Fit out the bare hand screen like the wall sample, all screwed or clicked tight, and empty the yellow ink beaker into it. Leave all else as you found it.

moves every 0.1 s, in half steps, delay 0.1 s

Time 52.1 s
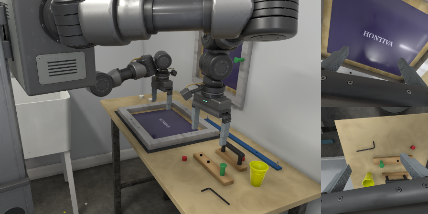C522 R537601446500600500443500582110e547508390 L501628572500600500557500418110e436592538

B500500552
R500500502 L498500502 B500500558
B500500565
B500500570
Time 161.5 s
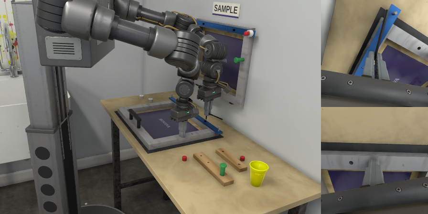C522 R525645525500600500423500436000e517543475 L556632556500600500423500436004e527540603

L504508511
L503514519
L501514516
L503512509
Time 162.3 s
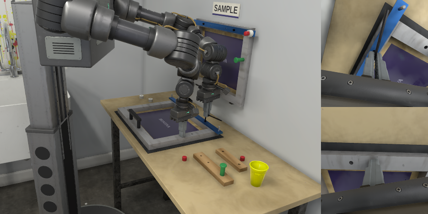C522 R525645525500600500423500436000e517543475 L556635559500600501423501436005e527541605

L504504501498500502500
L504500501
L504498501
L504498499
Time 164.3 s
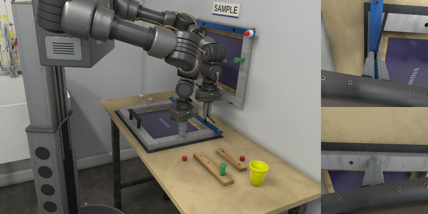C522 R525645525500600500423500436000e517543475 L555636558500600500403500474004e527539604

hold
L502510500498516500500
L502510500498532500500
L502508502500540500500
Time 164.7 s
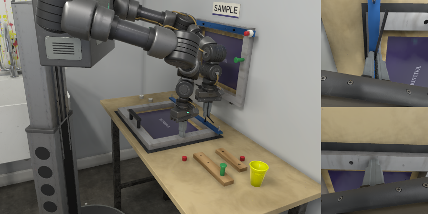C522 R525645525500600500423500436000e517543475 L555636558500600500402500482005e528539604

L502504502500540500500
L502504502500538500500e505486495
L502504502500536502500
L502504500502524500500
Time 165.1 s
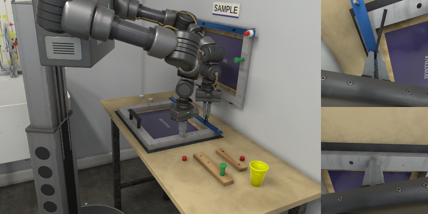C522 R525645525500600500423500436000e517543475 L555636558500600499401500511005e528537604

L502504500502510500500
hold
hold
L504504501500502500517
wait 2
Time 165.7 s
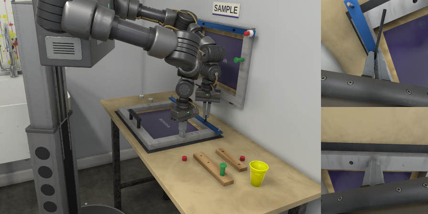C522 R525645525500600500423500436000e517543475 L555636558500600500402500517005e528536603

hold
hold
hold
L503502492500498500500
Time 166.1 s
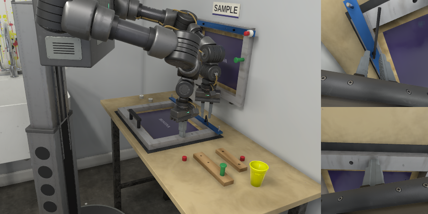C522 R525645525500600500423500436000e517543475 L555636558500600500402500518022e528536603

L500504476500496502500
L499504459500494502500
L501504449500492500500
L500504453500492500500
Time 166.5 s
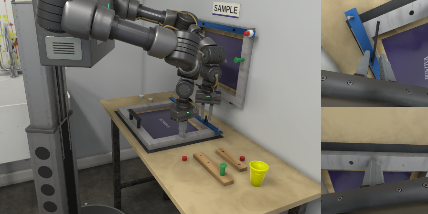C522 R525645525500600500423500436000e517543475 L554637552500600500401500515022e528537599

L500506465500494500500
L501504480500496500500
L503504492
hold
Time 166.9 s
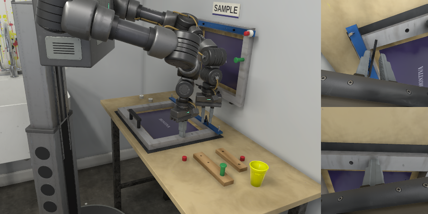C522 R525645525500600500423500436000e517543475 L553637545500600500401500511022e528539592

hold
L504502501500500500478
hold
hold
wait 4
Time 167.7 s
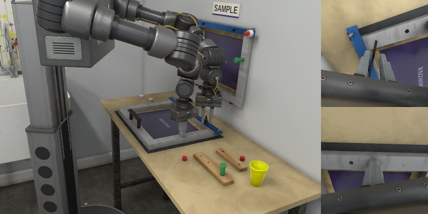C522 R525645525500600500423500436000e517543475 L553637545500600500401500511017e528539592

hold
L502504502500500502500
hold
L498504502500510502500
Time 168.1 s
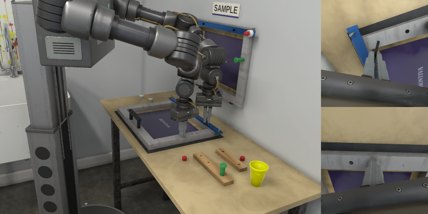C522 R525645525500600500423500436000e517543475 L554637545500600500401500510004e528539592

L489504504500526500500
L485504506500536500500
L483504507502540502500
L482506509502542502500
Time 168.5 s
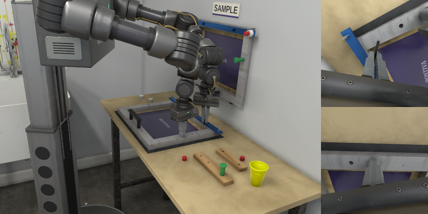C522 R525645525500600500423500436000e517543475 L551637545501600499404501528004e529538594

L482506511502542502500
L483506513502542502500e503484505
L483506513502542502500
L483506515502542502500
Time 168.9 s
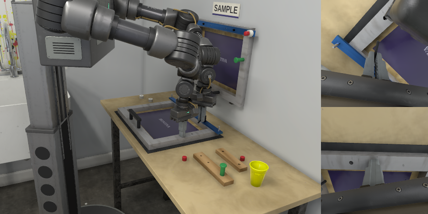C522 R525645525500600500423500436000e517543475 L547636547501600499417501555004e529535596

L485506518504542503500
L485506518504542503500
L486506520502542502500
L486508522502542502500
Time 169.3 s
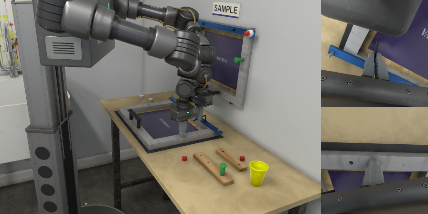C522 R525645525500600500423500436000e517543475 L544636550501600499436501577004e529533598

L488508522502544502500
L490508525504544503500
L489508527504542503500
L491510527502542500500
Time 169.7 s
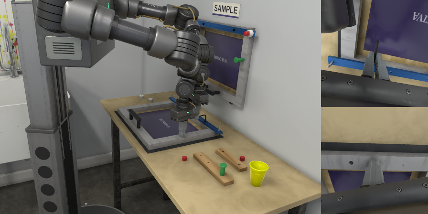C522 R525645525500600500423500436000e517543475 L542636553500600499461501592005e530531601

L493508529502544500500
L495508530504544503500
L497508532504544503500
L499508528504534503500e497504516
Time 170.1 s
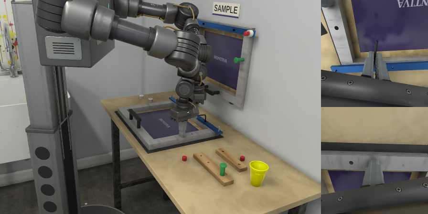C522 R525645525500600500423500436000e517543475 L541636556501600499490501599006e530529604

L500508522504518501500
L501508516504508501500
hold
hold
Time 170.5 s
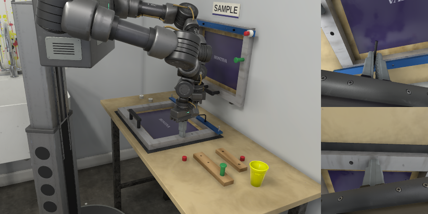C522 R525645525500600500423500436000e517543475 L541636558500600498500502600006e529529606

L501508508504490501500
L502508500504476501500
L503508494502470502500
L504508490502470502516
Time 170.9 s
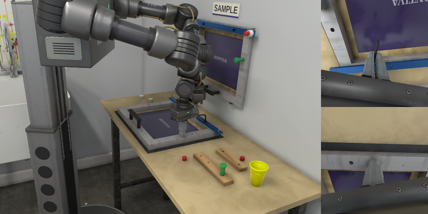C522 R525645525500600500423500436000e517543475 L541636557501600500488500599004e529530605

L503506492
L505504497500492502500
L506502501
L510502504500500500500
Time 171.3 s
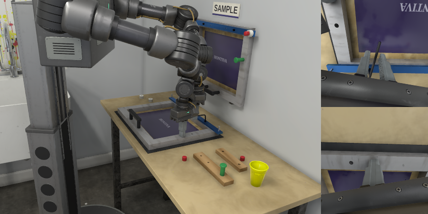C522 R525645525500600500423500436000e517543475 L541637556500600500477500597021e529532604

L533500508501500496500
L556498514501500492500
L560498514501500492500
L553498513501500494500
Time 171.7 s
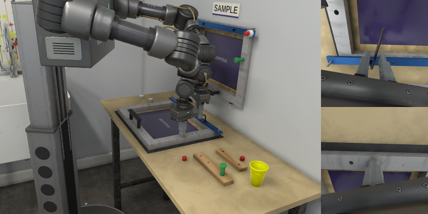C522 R525645525500600500423500436000e517543475 L548636558504600501477500597021e529531604

L531500507501500496500
hold
L504504501
L504504501500500500480
hold
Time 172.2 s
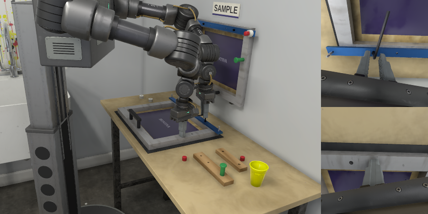C522 R525645525500600500423500436000e517543475 L553636559506600501477500597021e529530603

hold
hold
hold
L502500500500492500500
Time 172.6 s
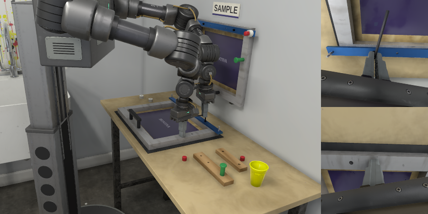C522 R525645525500600500423500436000e517543475 L553636559506600501477500597005e529530603

L504496501500488502500
L504492503500502502500
L502490502502516500500
L502490502502510498500
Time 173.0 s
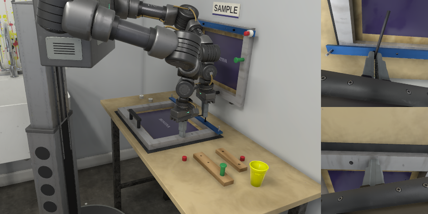C522 R525645525500600500423500436000e517543475 L553636559505600501475500597005e529530603

L504496501500498500500
L506500501500494502500
L504502501
hold
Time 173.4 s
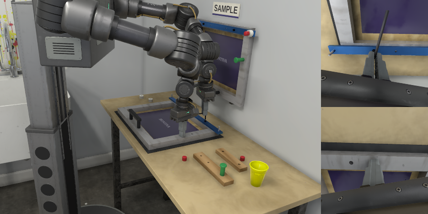C522 R525645525500600500423500436000e517543475 L553634559506600502478499597005e530529603

hold
L504500501
L501494504500498500500
L491484517498488500500
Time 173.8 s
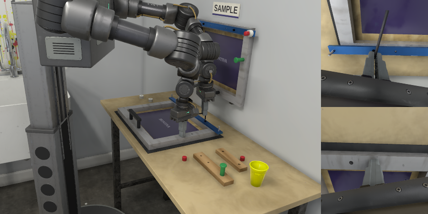C522 R525645525500600500423500436000e517543475 L553633559506600502477499597005e530529603

L480478531498474500500
L473482540500454500500e492490545
L470492544500438502500e491498543
L468500547500432502500e488504547
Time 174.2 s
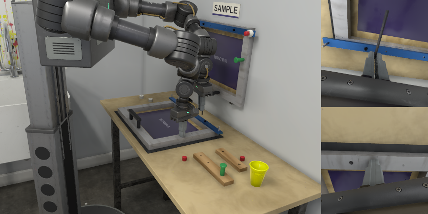C522 R525645525500600500423500436000e517543475 L549629565506600503459500591005e529526611

L464504555500430502500e485510550
L465506565500428502500
L467506572500430502500
L471508572500430500500
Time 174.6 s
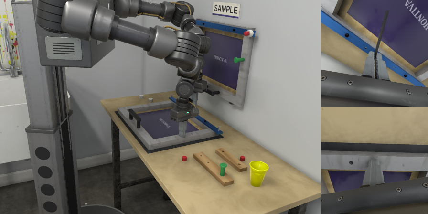C522 R525645525500600500423500436000e517543475 L541629576504600505419500558005e525528623

L476508567498430500500
L483510562498430500500
L488508559496430499500e468504555
L490510557496430499500e466502555
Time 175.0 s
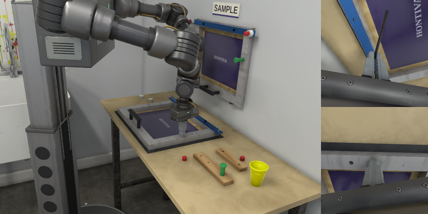C522 R525645525500600500423500436000e517543475 L535630591502600505400501509005e518531637

L490510557496430501500e462504556
L492510558494432501500e458506556
L494510558494438499500
L496508546496452499500
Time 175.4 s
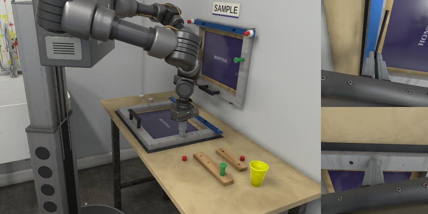C522 R525645525500600500423500436000e517543475 L532631603500600502409501459005e511531649

L499506530498468500500
L501504516500484502500
hold
L504502501500500500500
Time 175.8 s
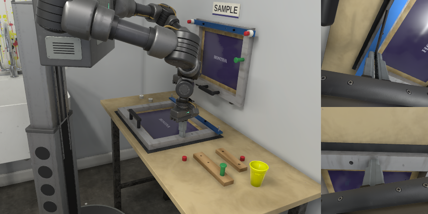C522 R525645525500600500423500436000e517543475 L531632610500600500423500436005e505532655

hold
hold
L503510509
L501516516
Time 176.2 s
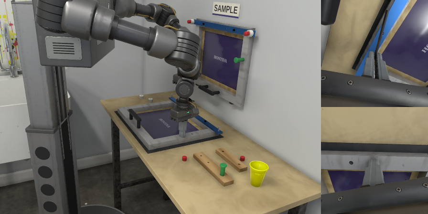C522 R525645525500600500423500436000e517543475 L531632610500600500423500436004e505532656

L502518514
L503514507
L504512503
L504512501
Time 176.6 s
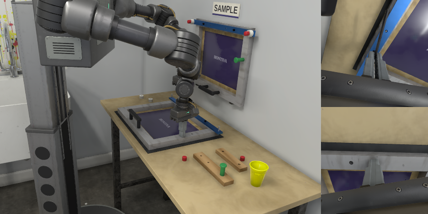C522 R525645525500600500423500436000e517543475 L531635613500600500423500436005e504533656

L504514501
hold
hold
L504514501498516502500
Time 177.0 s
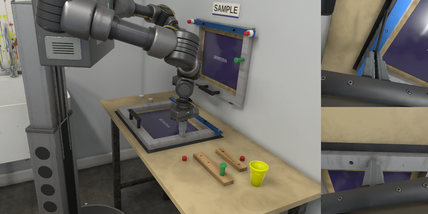C522 R525645525500600500423500436000e517543475 L531635613500600500423500436005e504534656

L502514500498532502500
L502514500500538500500
L502514500500540500500
L502514500500540500500e505496497
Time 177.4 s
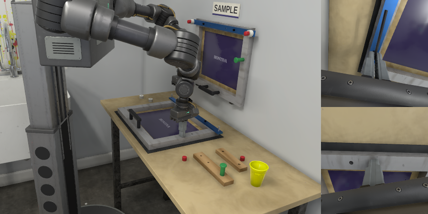C522 R525645525500600500423500436000e517543475 L530635612500600500411500454005e504533656

L502512500500536500500
L502512502500524502500
hold
hold
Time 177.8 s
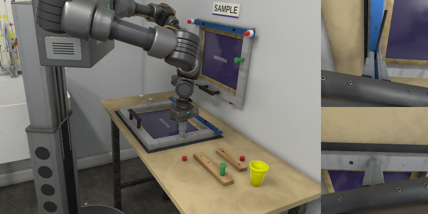C522 R525645525500600500423500436000e517543475 L530635612500600500403500474005e505532656

L502512502500516500500
L502512502500532500500
L502512502500540500500
L502512502500540502500
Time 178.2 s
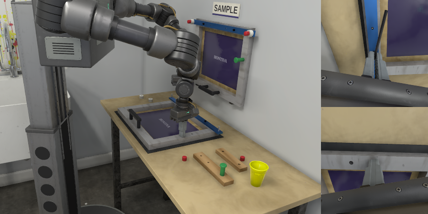C522 R525645525500600500423500436000e517543475 L530635612500600500401500489005e505532656

L502512502500540502500
L502512502500538500500
L502512502500524500500
hold
